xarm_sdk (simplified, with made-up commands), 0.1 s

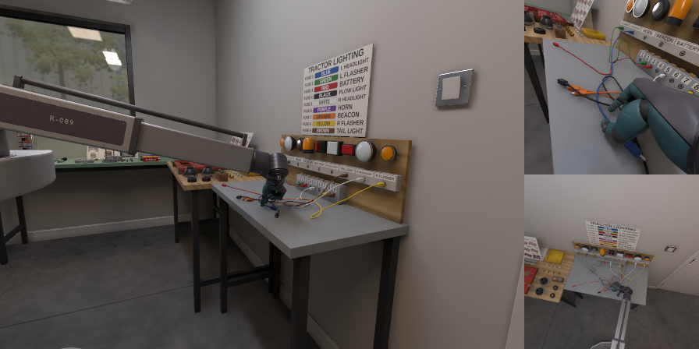R 793 259 795, -27 32 -91, 59 80 10, 4, tips 16 32 121, 15 67 123, 7 34 81, -9 31 77, -18 32 68. Base. Camera 555 -703 1074, 22 96 -17, 97 -22 2
arm.set_servo_cartesian([792.6, 259.0, 795.4, 173.5, -23.8, 146.3])
arm.set_gripper_position(33)
arm.move_thumb(16.1, 32.1, 120.8)
arm.move_index(15.1, 67.1, 122.8)
arm.move_middle(6.7, 34.5, 81.1)
arm.move_ring(-8.5, 31.0, 76.5)
arm.move_little(-17.7, 31.7, 68.3)
base.move(0.0, 0.0, 0.0)

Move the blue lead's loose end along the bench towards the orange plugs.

arm.set_servo_cartesian([792.5, 258.9, 795.6, 173.5, -23.9, 146.2])
arm.set_gripper_position(162)
arm.move_thumb(14.2, 19.1, 121.8)
arm.move_index(15.0, 69.0, 122.8)
arm.move_middle(6.7, 35.5, 84.1)
arm.move_ring(-8.5, 31.5, 77.4)
arm.move_little(-17.3, 32.6, 70.1)
base.move(-0.1, -0.1, 0.0)
